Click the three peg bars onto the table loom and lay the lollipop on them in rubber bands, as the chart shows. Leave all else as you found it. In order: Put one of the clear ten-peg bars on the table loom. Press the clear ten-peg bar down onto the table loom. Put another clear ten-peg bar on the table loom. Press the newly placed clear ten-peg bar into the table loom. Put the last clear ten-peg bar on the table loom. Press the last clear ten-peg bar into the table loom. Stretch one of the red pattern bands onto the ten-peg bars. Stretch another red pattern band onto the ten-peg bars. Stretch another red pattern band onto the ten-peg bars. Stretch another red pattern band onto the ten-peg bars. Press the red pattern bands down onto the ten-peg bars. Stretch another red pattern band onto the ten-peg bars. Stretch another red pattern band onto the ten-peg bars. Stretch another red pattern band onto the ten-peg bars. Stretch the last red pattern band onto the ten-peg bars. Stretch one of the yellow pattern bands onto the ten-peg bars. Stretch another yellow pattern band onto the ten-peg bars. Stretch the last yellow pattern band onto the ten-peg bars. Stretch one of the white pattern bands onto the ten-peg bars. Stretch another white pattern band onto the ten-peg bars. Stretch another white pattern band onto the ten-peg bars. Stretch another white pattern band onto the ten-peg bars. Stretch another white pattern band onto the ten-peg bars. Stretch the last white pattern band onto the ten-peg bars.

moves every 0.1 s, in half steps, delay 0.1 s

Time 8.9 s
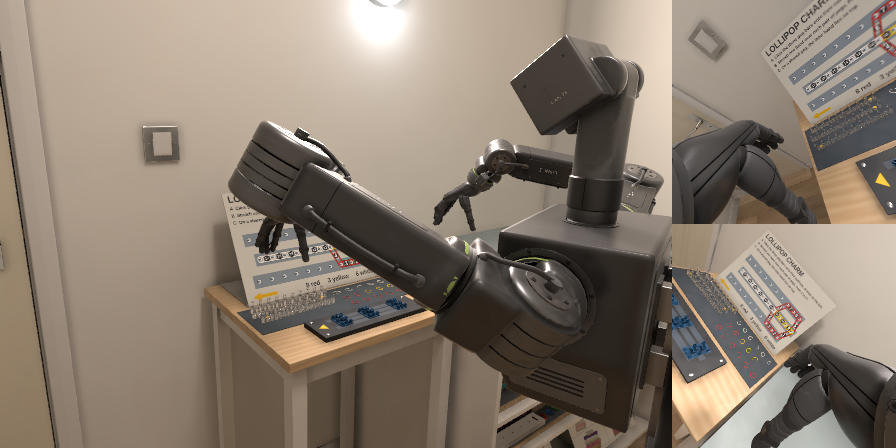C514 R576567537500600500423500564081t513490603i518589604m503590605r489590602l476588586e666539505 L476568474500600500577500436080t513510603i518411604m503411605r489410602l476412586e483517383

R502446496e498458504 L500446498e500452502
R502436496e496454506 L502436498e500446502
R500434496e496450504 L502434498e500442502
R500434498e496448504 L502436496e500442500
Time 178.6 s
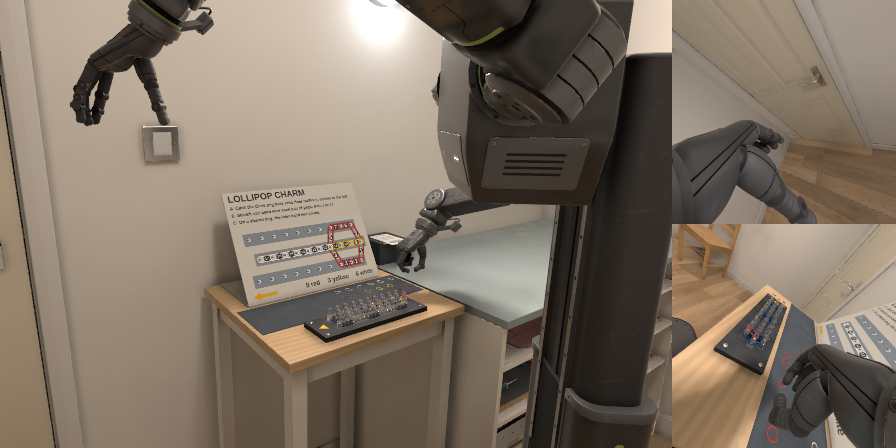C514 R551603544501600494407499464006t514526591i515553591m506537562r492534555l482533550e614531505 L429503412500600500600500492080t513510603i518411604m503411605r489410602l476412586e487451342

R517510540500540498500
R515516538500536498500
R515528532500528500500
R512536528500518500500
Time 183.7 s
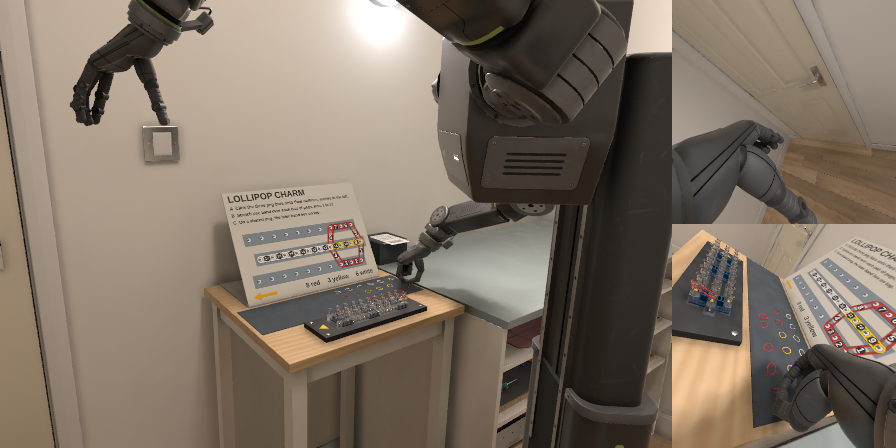C514 R551614553500600493400500506000t515534591i516543592m505537554r492535549l482534544e609539500 L429503412500600500600500492080t513510603i518411604m503411605r489410602l476412586e487451342

R502502498
hold
R502500498
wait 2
Rt501505497i501496497
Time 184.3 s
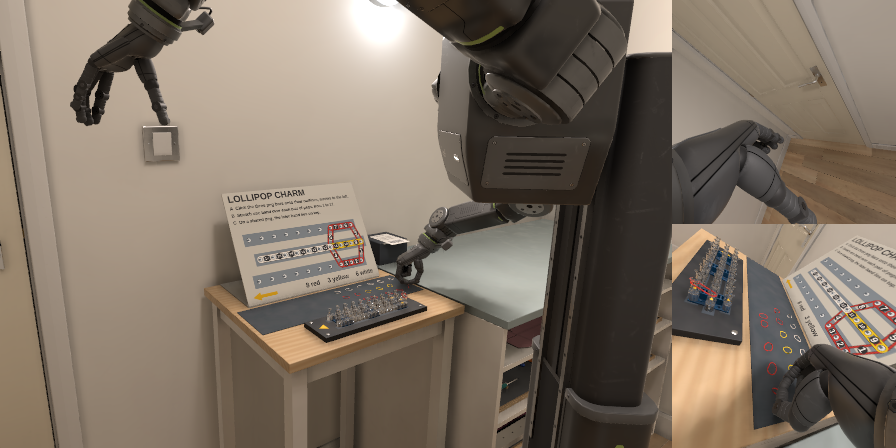C514 R551615553500600493400500506000t515534591i516543592m505537554r492535549l482535544e608540500 L429503412500600500600500492080t513510603i518411604m503411605r489410602l476412586e487451342

Rt500502498i500499498m500499503r500500502l501499502
Rt500498499i500503499r500499503l500499502
Rt500497500i500504500m500499507r500498504l500498505
Ri499504500r500498503l500499504
Rr500499503
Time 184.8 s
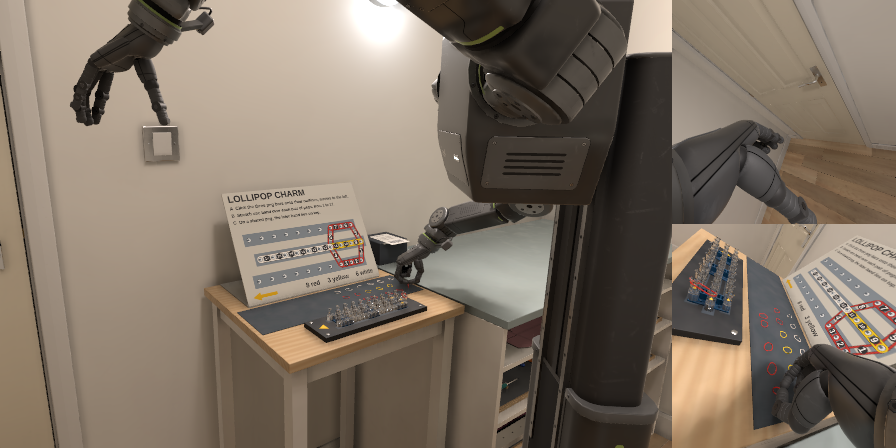C514 R551615553500600493400500506000t515533590i516546591m505536559r492534552l482533547e608540500 L429503412500600500600500492080t513510603i518411604m503411605r489410602l476412586e487451342

Rm500500502
Rl500500501
Rr500500501
Rr500501501
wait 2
Rt500505500i501496501
hold
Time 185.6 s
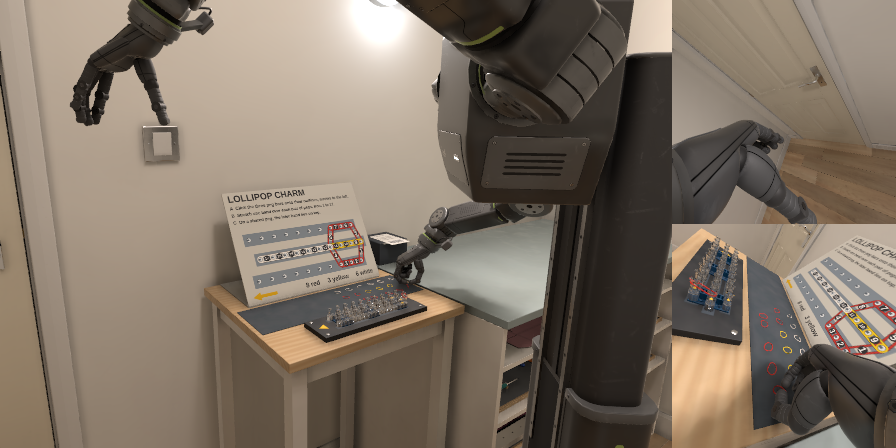C514 R551615553500600493400500506000t515531591i515548591m506536562r492534555l482533550e608540500 L429503412500600500600500492080t513510603i518411604m503411605r489410602l476412586e487451342

Ri501495500
Rt500505499i500495498
Rt500505499i500495498
Rt500505499i500495498
Rt501502498i501497498
Rt501506496i501494496m500501498r500500499l501500499
Rt502507495i502492495m500500497r500500497l501500498
hold
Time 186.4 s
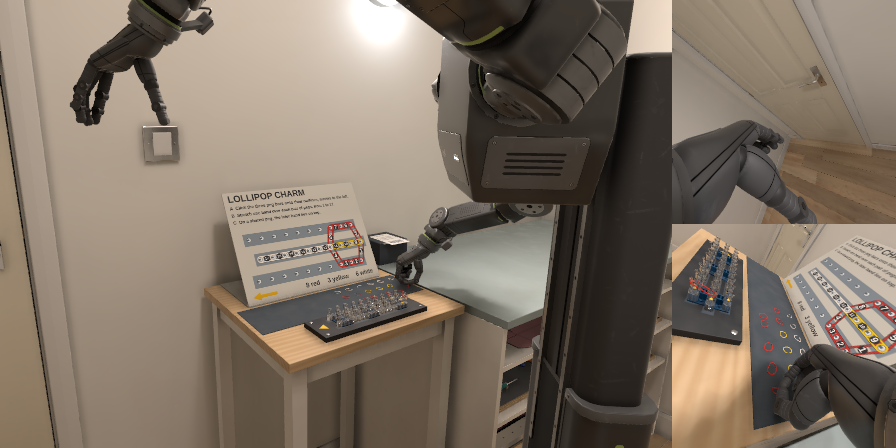C514 R551615553500600493400500506000t514536591i516544593m506536562r492534555l482533550e608540500 L429503412500600500600500492080t513510603i518411604m503411605r489410602l476412586e487451342

Rm500500497l501500498
R502494498r500500498l500500498
R502488498m500500497r500500498
R502482498r500500498l500500498
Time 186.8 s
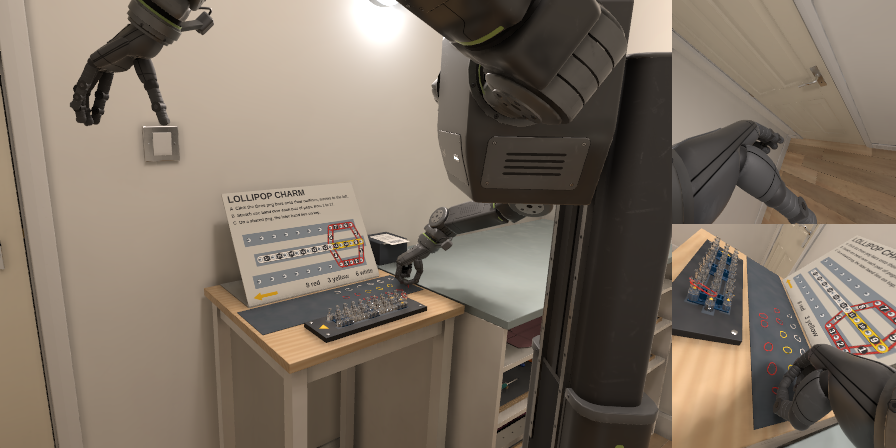C514 R551615553500600493400500506000t514536591i516544593m506537558r492534552l483533547e608539500 L429503412500600500600500492080t513510603i518411604m503411605r489410602l476412586e487451342

R502476498m500500497r500500498
R502472498r500500498l500501498
R502472500m500500498r500500498
R502478498m500501498l500501498
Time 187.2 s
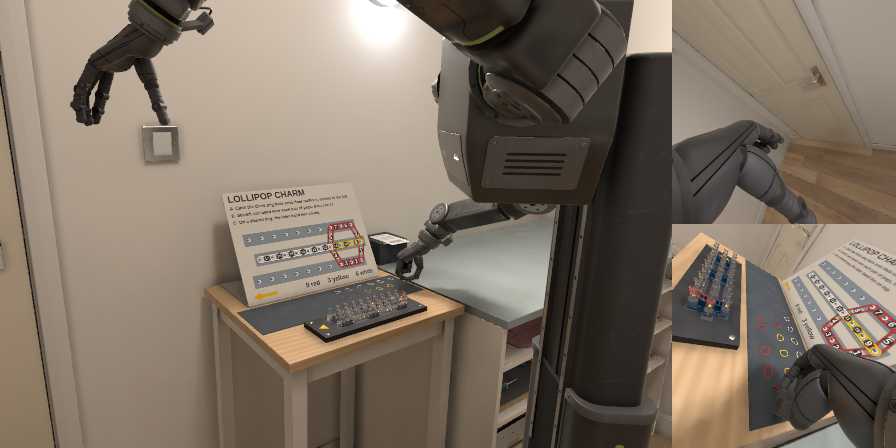C514 R551612553500600493400500506000t514536591i516544593m506537555r492534550l482533545e610538500 L429503412500600500600500492080t513510603i518411604m503411605r489410602l476412586e487451342

R502484498r499501499
Rl500501499
hold
Rr500501499
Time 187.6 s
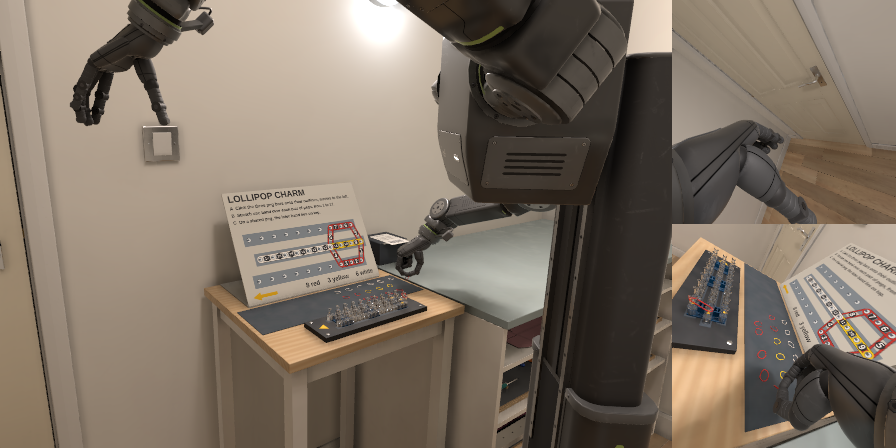C514 R551609553500600493400500506000t514536591i516544593m506538553r492534548l482534543e611537500 L429503412500600500600500492080t513510603i518411604m503411605r489410602l476412586e487451342

hold
Rr500501499
Rr500501499
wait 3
R500492494500496500500
R498482486500490502500
R494468476502482502500
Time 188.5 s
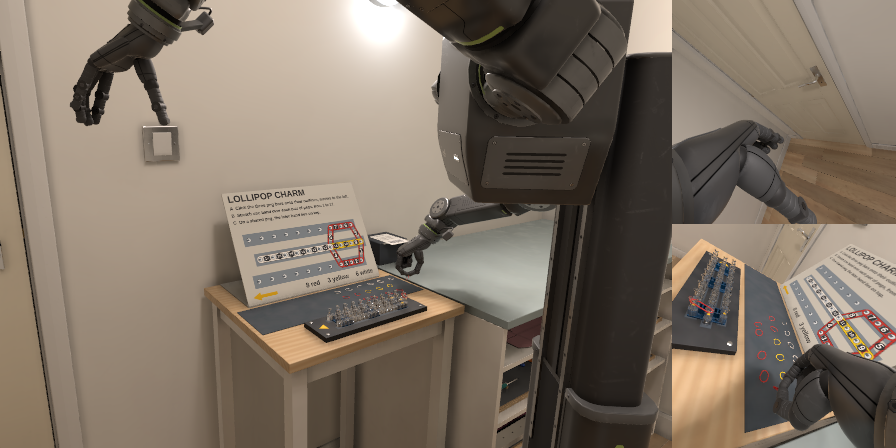C514 R551609553500600493400500506000t514536591i516544593m506538553r492536547l482535543e611536500 L429503412500600500600500492080t513510603i518411604m503411605r489410602l476412586e487451342

R489460464502476502500
R485460452502470502500e516486492
R483468442502468500500e512498480
R479480428502468502500e508506474
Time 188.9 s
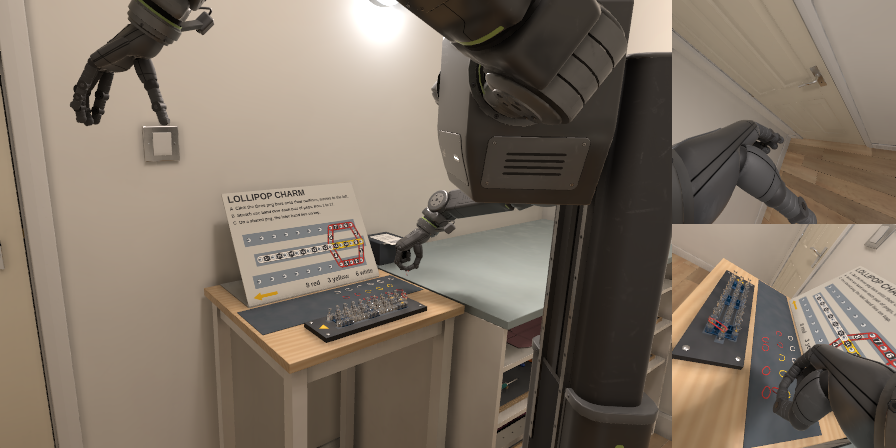C514 R549602547500600495400499491000t514536591i516544593m506538553r492536547l482535543e614534500 L429503412500600500600500492080t513510603i518411604m503411605r489410602l476412586e487451342

R473490414504466502500
R468498398504462502500
R464500387504456502500
R464500383502456502500
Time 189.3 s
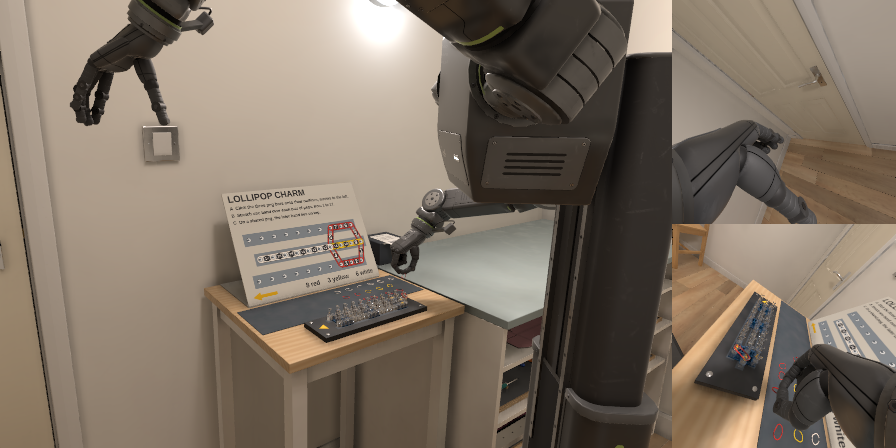C514 R545601535500600497403500474000t514536591i516544593m506538553r492536547l482535543e616534495 L429503412500600500600500492080t513510603i518411604m503411605r489410602l476412586e487451342

R466500389502460502500
R473500406502466502500
R477502424502472502500
R483506444500478502500
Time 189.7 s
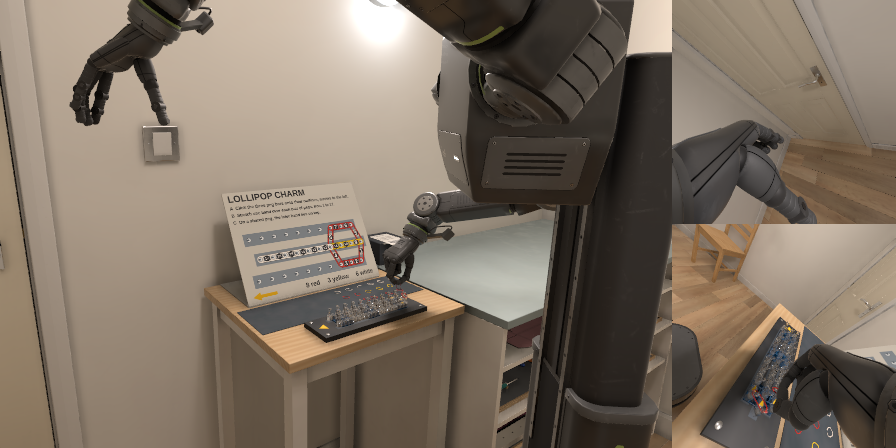C514 R539601516500600500413500451000t514536591i516544593m506538553r492536547l482535543e617534493 L429503412500600500600500492080t513510603i518411604m503411605r489410602l476412586e487451342

R489514460500484500500
R496520476
R502526490
R506522498
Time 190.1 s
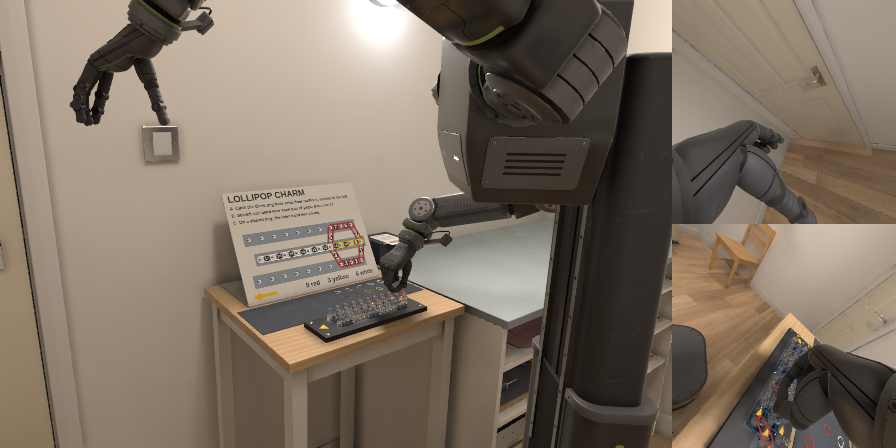C514 R537604510500600500418500443000t514536591i516544593m506538553r492536547l482535543e616535493 L429503412500600500600500492080t513510603i518411604m503411605r489410602l476412586e487451342

R508514504
R510506506
R510502504
R514502502
